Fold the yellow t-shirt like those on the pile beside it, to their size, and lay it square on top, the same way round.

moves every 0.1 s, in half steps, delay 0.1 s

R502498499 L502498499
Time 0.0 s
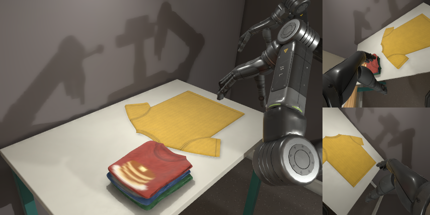C529 R595582528500600500412500548096t515488623i521606624m504606625r487607622l472604602e659579564 L560589437500600500588500452096t515512623i521394624m504394625r487393622l472396602e563588365

B503503497
B510510490
B519521479
B529531469
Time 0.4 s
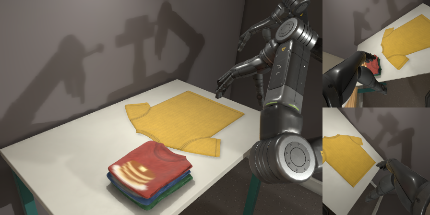C529 R594581529500600500413500550096t515488623i521606624m504606625r487607622l472604602e658579563 L558588438500600500587500450096t515512623i521394624m504394625r487393622l472396602e560588365

B537538462
B542542457
B545545454
B544544454
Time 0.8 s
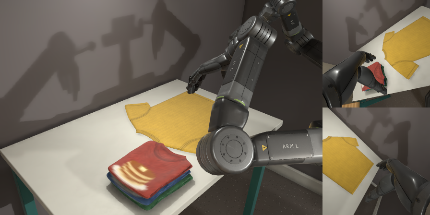C529 R581582532500600500421500561096t515488623i521606624m504606625r487607622l472604602e650579558 L533589447500600500579500439096t515512623i521394624m504394625r487393622l472396602e525588376

B540541458
B535536463
B528528471
B519519481
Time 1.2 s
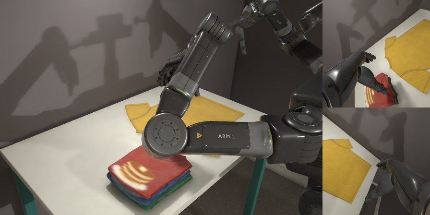C529 R571582536501600500427500569096t515488623i521606624m504606625r487607622l472604602e644579555 L515589456501600500573500431096t515512623i521394624m504394625r487393622l472396602e504588385

B508509491
hold
hold
hold
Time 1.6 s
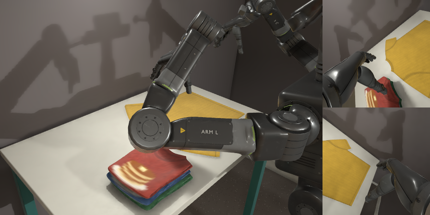C529 R570582537500600500429500570096t515488623i521606624m504606625r487607622l472604602e642579554 L512589459500600500571500430096t515512623i521394624m504394625r487393622l472396602e495587389

hold
hold
hold
hold
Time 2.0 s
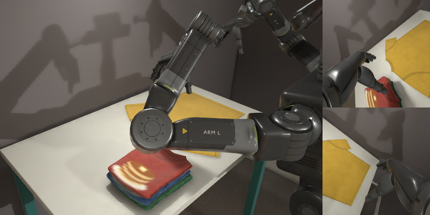C529 R570582537500600500429500570096t515488623i521606624m504606625r487607622l472604602e642579554 L512589459500600500571500430096t515512623i521394624m504394625r487393622l472396602e496588389

hold
R496504506t500505501i500495501m500495500r500495500l500497502 L499502512t500495501i500505501m500505500r500505500l500503502e500494500
R489512514t500510501i500490501m500489500r500489500l500492504e510500502 L490508525t500490501i500510501m500511500r500511500l500508504e501488497
R485520520t500511501i500488501m500488500r500488500l500491504e516494501 L485514534t500489501i500512501m500512500r500512500l500509504e501488502
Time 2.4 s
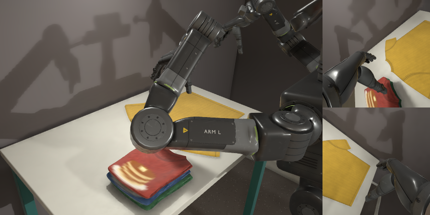C529 R569583538500600500429500570096t515491624i521603625m504604625r488604622l472603603e642579554 L512590461500600500571500430096t515509624i521397625m504396625r488396622l472397603e496587389

R484520523t500513500i500488500m500488500r500488500l501492504e521490501 L485514538t500487500i500512500m500512500r500512500l501508504e502484504
R483524524t500512500i500489500m500488500r500488500l501494503e518492500 L486518545t500488500i500511500m500512500r500512500l501506503e501482506
R481526525t500512500i500489500m500488500r500488500l500491503e516492501 L481518549t500488500i500511500m500512500r500512500l500509503e501488515
R478530528t500514500i500489500m500488500r500488500l500489502e512496501 L480524554t500487500i500512500m500512500r500512500l500509502e499502529
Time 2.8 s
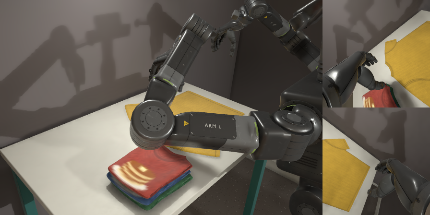C529 R565588543501600500429501570066t515506624i521587626m504588625r488588622l473593608e645578554 L508593469500600500571499430066t515494624i521413625m504412625r488412622l473407608e496584389

R477532531t500512500i500488500m500488500r500488500l500488501e505506502 L477526558t500488500i500512500m500512500r500512500l500511501e498510537
R474536533t500506500i500494500m500493500r500495500l500494499 L476530560t500494500i500506500m500507500r500506500l500506499e499512538
R474538533t500507499i500495499m500497499r500495500l500494498 L474532561t500492499i500504499m500503499r500506500l500508498
R474542533t500499500i500498500m500498500l499507499 L471534565t500501500i500502500m500502500r500502500l499494499
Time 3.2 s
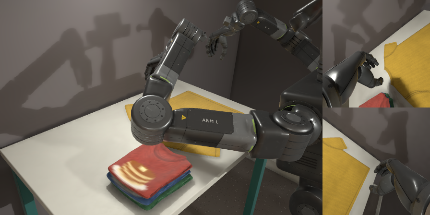C529 R559596550501600500429501570042t515519624i521575625m504575625r488576622l473578610e646579555 L502600483500600500571499430042t515481624i521425625m504425625r488424622l473422610e495586398

R474544533t500503500i500497500m500497500r500497500l500502499 L470538566t500497500i500503500m500503500r500503500l500498500
R474546533t501510499i500494500m500496500r500498500l500497500 L470540566t501490499i500506500m500504500l500503500
R474548533t500501500i500499500m500499500l500500499 L470542566t500499500i500501500m500501500l500501499
R474550533t500507499i500496500m500497500l500497500 L468542567t500493499i500504500m500502500l500504500
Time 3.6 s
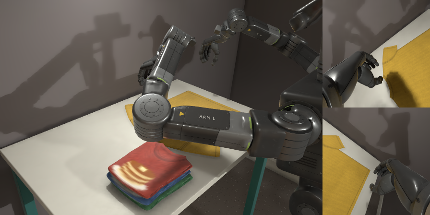C529 R553606558501600500429501570031t516525624i521570625m504572625r488573622l473578609e644584555 L495609497501600499571499430031t516475624i521430625m504428625r488427622l473423609e496590408

R474550533t499496501i500502500m500500501l500497500 L468544567t499504500i500498500m500500501l500502500
R475552532 L467544565l500504500
R476552529m500501500 L466546563t500504501m500499500e514514547
R478552528t500498500 L465546561e515512544
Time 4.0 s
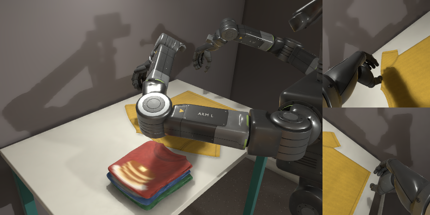C529 R548616564501600500429501570034t515523625i521572625m504572626r488573622l473575609e642588555 L489617510501600499571499430034t515477624i521428625m504428626r488427622l472425609e498593416

R479550526 L467546556
R481552525 L468548553
R482550522 L470546552
R485548520 L472544549
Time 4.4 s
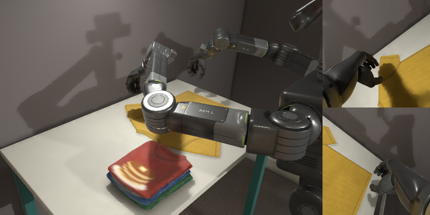C529 R544627570501600500429501570036t515521624i521572625m504572625r488573622l473575609e639593555 L482627522501600499571499430036t515479625i521428625m504427625r488427622l472425609e501595425

R486546518 L474544543
R488542517 L474540539
R489540514 L475538536
R490536511 L479534530
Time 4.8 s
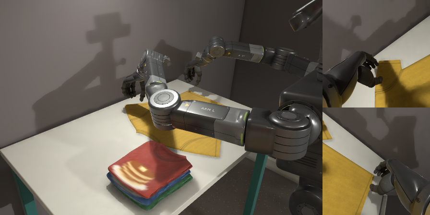C529 R541638574500600500429501570036t515521624i521572625m504572625r488573622l473575609e637599554 L475638532500600499571499430036t515479625i521428625m504427625r488427622l472425609e507599437

R489534510 L482532527
R493528508 L484526523
R495520507 L487520519
R497512504 L494512510501498502500
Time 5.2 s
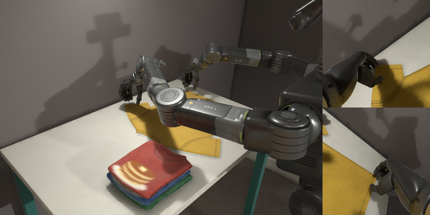C529 R539644576500600500429500570036t515521624i521572625m504572625r488573622l473575609e636601554 L472644537501600500571499430036t515479625i521428625m504427625r488427622l472425609e511601443

hold
hold
L500496496
R501496497
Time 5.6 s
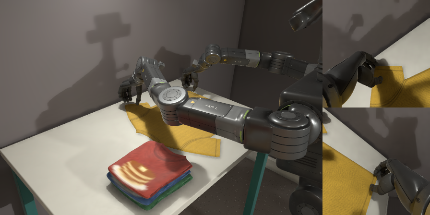C529 R538645577500600500429500570036t515521624i521572625m504572625r488573622l473575609e635602553 L471645538500600500572500430036t515479625i521428625m504427625r488427622l472425609e513601445

hold
R501496497
R500494496 L502494495
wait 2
R501496497
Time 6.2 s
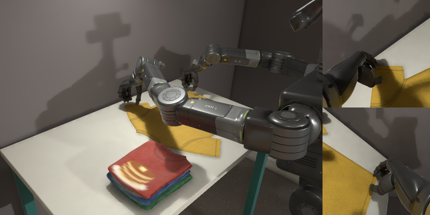C529 R538645576500600500429500570036t515521624i521572625m504572625r488573622l473575609e635602553 L471645538500600500572500430036t515479625i521428625m504427625r488427622l472425609e512601444

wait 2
R501502497 L501500497
R501506497 L503504496
R504510498501500502500 L503510496
R504510498 L502512495501500502500
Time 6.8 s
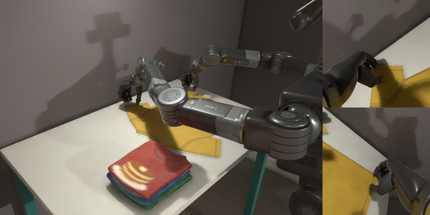C529 R538646576500600500429500570036t515521624i521572625m504572625r488573622l473575609e636602553 L472646538500600500572500430036t515479625i521428625m504427625r488427622l472425609e512602444

R504512498 L502514495
R501514497 L502514495503500501500
R501514497501500502500 L503514496
R501514497 L502512495
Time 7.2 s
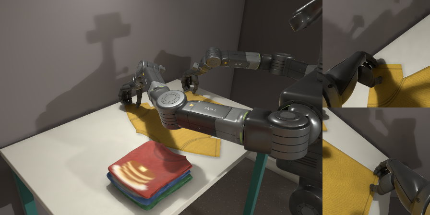C529 R539649576499600500429499570036t515521624i521572625m504572625r488573622l473575609e636603553 L472649537499600501572501430036t515479625i521428625m504427625r488427622l472425609e512603443

R502510499 L503510496
R502506499 L501508497
R501504497502500499500 L501504497
hold
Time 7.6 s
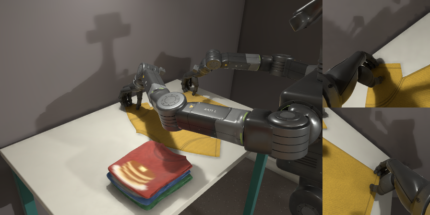C529 R539651576499600501429499570036t515521624i521572625m504572625r488573622l473575609e637605553 L472651537499600501572502430036t515478625i521428625m504427625r488427622l472425609e512605443

hold
R502502499
Lt500501500
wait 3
R503502496t500505500i500495500m500495500r500495500l500496500 L504504494t500495500i500504500m500505500r500505500l500505500
R505502496 L505504493
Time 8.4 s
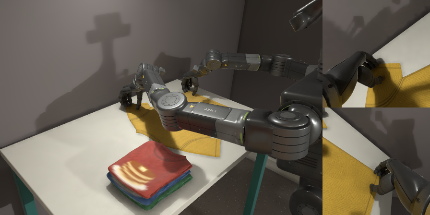C529 R539651576499600501429499570035t515522624i521572625m504572625r488573622l473575609e636605553 L472651537499600501572501430036t515478624i521428625m504427625r488427622l472425609e512605443

R506502495m500495500r500495500l500495500 L505502493i500504500m500505500r500505500l500505500
R506502495t500504500i500495500m500495500r500495500l500495500 L505502493t500496500i500504500m500505500r500505500l500505500
R506502495t500504500i500495500m500495500r500495500l500495500 L505504491t500496500i500504500m500505500r500505500l500505500
R507502492i500495500m500495500r500495500l500495500 L505502491t500496500i500504500m500505500r500505500l500505500
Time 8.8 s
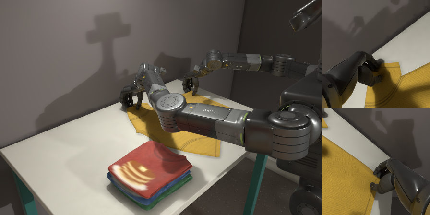C529 R540651575499600501429498570024t515527624i521566625m504565625r488566622l472568609e637605553 L473651536499600501572502430025t515473624i521433625m504434625r488434622l472432609e511605441

R507502492t500504500i500495500m500495500r500495500l500495500 L505502493t500496500i500504500m500505500r500505500l500505500
R505502493t500504500i500495500m500495500r500495500l500494500 L505502493t500496500i500504500m500505500r500505500l500505500e497498493
R505502493i500495500m500495500r500495500l500494500 L507502492t500496500i500504500m500505500r500505500l500505500e496498491
R507502492t500503500i500495500m500495500r500494500l500494500 L506502490500500500500t500496500i500504500m500505500r500505500l501505500e495500494
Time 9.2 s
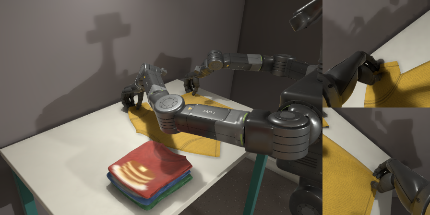C529 R541651574499600501429498570012t515532624i521560625m504559625r488560622l472562609e638605554 L474651535499600501572502430014t515468624i521438625m504440625r488440622l472439609e509605440

Rt500503500i500495500m500495500r500494500l500494500 L505502493t500496500i500504500m500505500r500505500l501505500
R506502495t499503501i500494500m500495500r500494500l500494500 L505502493t500496500i500504500m500505500r500505500l500505500
R506502495t499503501i500494500m500495500r500494500l500494500 Lt500496500i500504500m500505500r500505500l500505500
R505502496t499504500i500494499m500495499r500494500l501494500 Lt500496500i500504500m500505500r500505500l500505500
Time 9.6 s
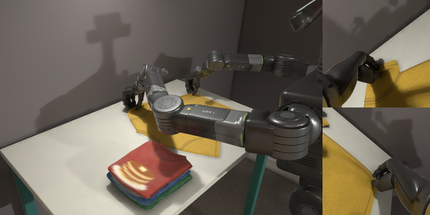C529 R541651574499600501429498570003t515536624i521555626m504554626r488553622l472554610e639605554 L475651534499600501572502430004t515463624i521443625m504446625r488446622l472445609e509605438

Rt500506499i500493498m500494499r500495500 Lt500496500i500504500m500505500r500506500l500505500
Rt500507499i500493498m500494499 Lt500495500i500505500m500505500l500504500
Rt500510497m500497498 Lt500494500i500505500m500505500
Rt502525490i498485494m501493496 Lt500493499i500506499
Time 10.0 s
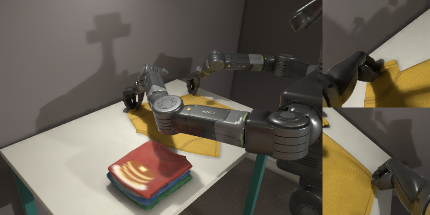C529 R542650574499600501429498570001t515536625i522553626m504551627r487547622l473550610e640605554 L475650534499600501572502430000t515462625i521446626m504450626r487452622l472450609e509605438

Rt504538481i497478490m501489493 Lt500497499i500507498m500501499
Rt505541478i497476488m501487493 Lt501481493i499510496m500506496
Lt503468486i498517493m501510495
Lt505458477i498522489m501513493
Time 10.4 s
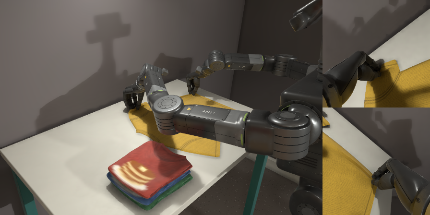C529 R542650573499600501429498570000t515537625i521552626m503552626r488547622l473549610e640605554 L475650534499600501572502430000t516462626i521448626m504451626r488453622l472451609e509605438

hold
hold
Lm500512493
hold
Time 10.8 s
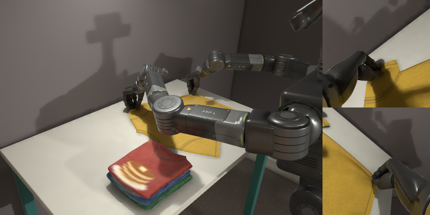C529 R542651573499600501429498570000t516539625i521552626m502550625r488547622l473549610e639605554 L475650534499600501572502430000t516460625i521448626m506452626r488453622l472451609e509605438

hold
Ri497475488m503489495
hold
R502500499 L500500496
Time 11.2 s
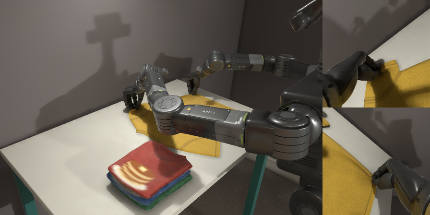C529 R542651573499600501429498570000t516539625i522552626m503549625r488547622l473549610e640605554 L475650534499600501571502430000t515460625i521447626m503453625r488453622l472451609e509605438

R501496497t504539479 L502494495
R503492496m501489493 L502486495
R502488495 L504478494
R505482496 L505472493
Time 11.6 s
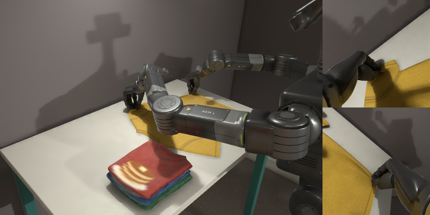C529 R542650573499600501429499570000t516539625i522552626m505549626r488547622l473549610e640604554 L475649534499600501572502430000t515460625i521447626m503453625r488453622l472451609e508604438

R505478496 L508470494
R503480496 L506472495
R500482496 L505474496
R500484496 L502478495
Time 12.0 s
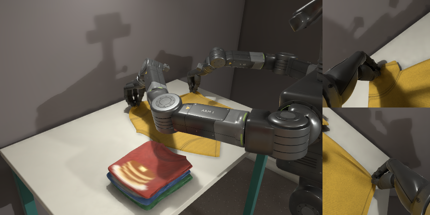C529 R542647573499600501429498570000t516539625i522552626m505549626r488547622l473549610e640603554 L476644533499600501572502430000t515460625i521447626m503453625r488453622l472451609e507603437

R503486496 L504482494
hold
L501494497
hold
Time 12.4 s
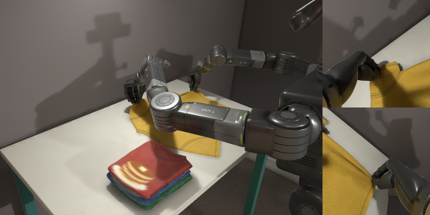C529 R543644573499600501429498570000t516539625i522552626m505549626r488547622l473549610e640602554 L476641533499600501572502430000t515460625i521447626m503453625r488453622l472451609e507601436

hold
hold
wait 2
R503494496501498502500 L506490495501500502500
R504492494 L511482490502500504500
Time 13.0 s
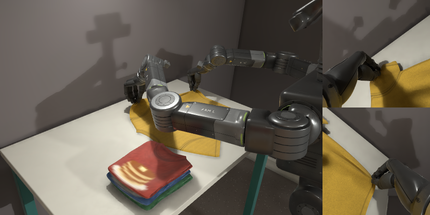C529 R543644573499600501429498570000t516539625i522552626m505549626r488547622l473549610e640602554 L476641533499600501572502430000t515460625i521447626m503453625r488453622l472451609e507601436

R505492493504500503500 L513476485504500503500
R507490492504500505500 L514474482504500503500
R510490493504500505500 L517472481504500503500
R511490490504500505500 L522470481504500505500
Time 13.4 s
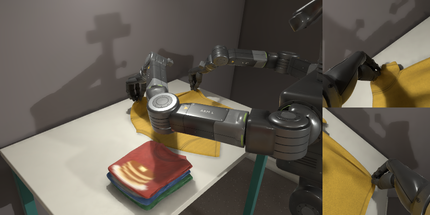C529 R544643572496600503428495570000t516539625i522552626m505549626r488547622l473549610e642602555 L479636530496600503571505430000t515460625i521447626m503453625r488453622l472451609e505601433

R510492489504500505500 L524472475505500506500e486490471
R512490488505500506500 L526472472505500506500
R515490486505500506500 L529474468507500505500
R516490483508500507500 L532476469507500505500
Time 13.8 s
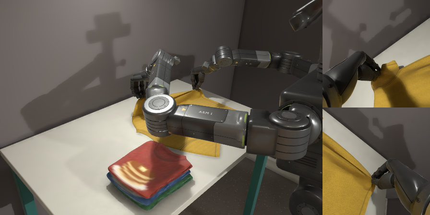C529 R546641570492599507429490570000t516539625i522552626m505549626r488547622l473549610e646602555 L484631525492599507571511431000t515460625i521447626m503453625r488453622l472451609e502599427

R517492485508500507500 L534480466507500505500
R516492483508500507500 L538482464505500506500
R518494482508500507500 L537488462505500506500
R518494482508500507500 L537492462508500507500
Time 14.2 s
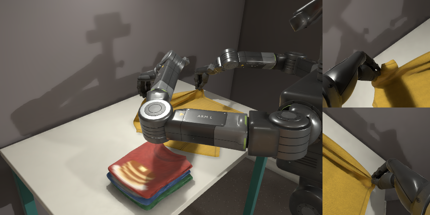C529 R549640566486598513430481569000t516539625i522552626m505549626r488547622l473549610e652603556 L492627518486598513570519431000t515460625i521447626m503453625r488453622l472451609e499600418

R519498484508500507500 L534498464508500507500
R517500485508500507500 L533504466508500507500e493506472
R515502484506500508500 L530508470506500508500
R515502486506500508500 L529510473506502508500
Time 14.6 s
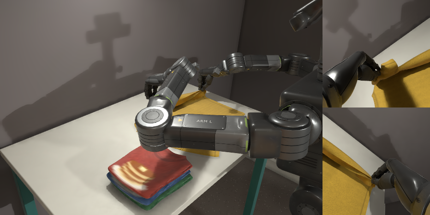C529 R552640564482597518431474568000t516539625i522552626m505549626r488547622l473549610e655604556 L497627512481597518569526433000t515460625i521447626m503453625r488453622l472451609e498601413

R514502487508500507500 L526512476505502506500
R512504488507500505500 L522514476507500505500
R510504489504500505500 L519514480506500504500
R509504491504500505500 L516512483504500505500
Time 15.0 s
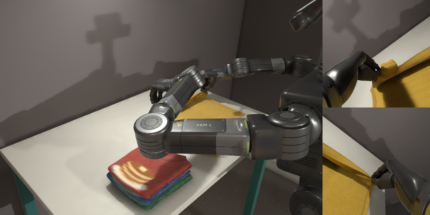C529 R554641562477595522432468566000t516539625i522552626m506549626r488547622l473549610e659606555 L502630507477595523568532434000t515460625i521447626m503453625r488453622l472451609e497604408

hold
hold
hold
R501498497
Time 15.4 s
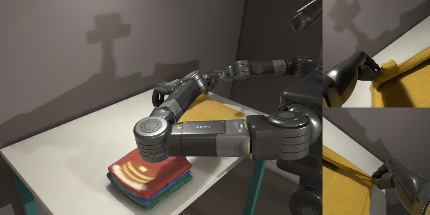C529 R555641561476594524433466566000t516539625i522552626m506549626r488547622l473549610e660607555 L504631506475594524567534434000t515460625i521447626m503453625r488453622l472451609e497606407

hold
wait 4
L506502495
R502502499 L509508491501500502500
R501504497 L511512486
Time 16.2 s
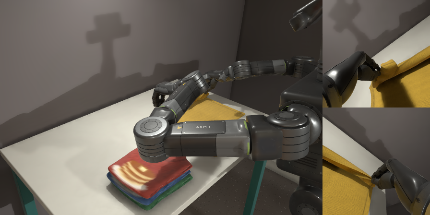C529 R555642561476594524433466566000t516539625i522552626m506549626r488547622l473549610e660607555 L504632505475594524567535434000t515460625i521447626m503453625r488453622l472451609e497606407

R501506497 L515516484503500501500
R501506497 L518518482503500501500
R502508499 L519520480e500508491
R504508498 L521522479501500502500e501508488
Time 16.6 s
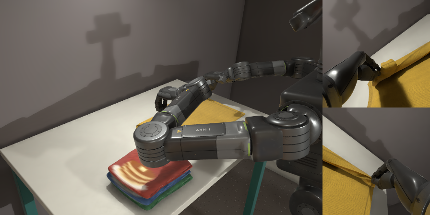C529 R555643561476594524433466566000t516539625i522552626m506549626r488547622l473549610e660608555 L507636503474593525567536435000t515460625i521447626m503453625r488453622l472451609e497608405

R503508496 L523524478502500504500e502514490
R503508496 L523524478502500504500e504518489
R503510496 L522526476e502518490
R501508497 L523524478503500501500e504516489
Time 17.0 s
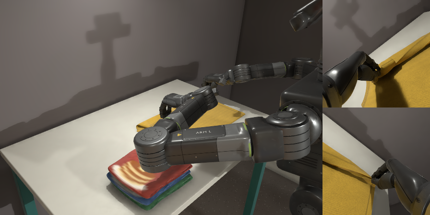C529 R556646561476594524433466566000t516539625i522552626m506549626r488547622l473549610e661608555 L511641498473593526566538435000t515460625i521447626m503453625r488453622l472451609e498611403

R502510495 L521524479503500501500
R502506495 L520520482504500503500
R503508496 L518518482
R501506497 L514514487
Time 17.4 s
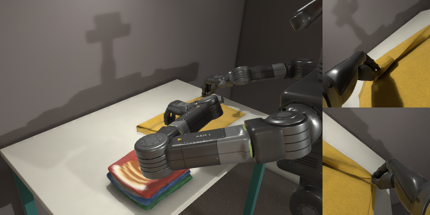C529 R556648560476594524433466566000t516539625i522552626m506549626r488547622l473549610e661609554 L515646495471592528565540436000t515459625i521447626m503453625r488453622l472451609e498614401

R501504497 L510510489501500502500
L507506492
hold
hold
